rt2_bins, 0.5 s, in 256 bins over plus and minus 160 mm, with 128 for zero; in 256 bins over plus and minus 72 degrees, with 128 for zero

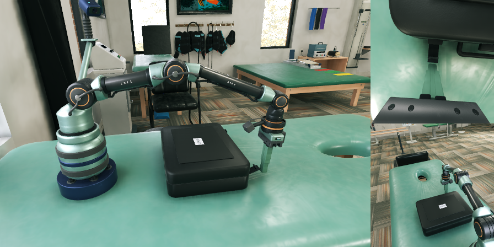R 563 -82 28, -6 1 -100, 3 100 1, 0. Camera 211 -653 451, 15 91 -38, 98 -17 -2

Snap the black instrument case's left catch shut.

0 119 127 136 128 128 129 255
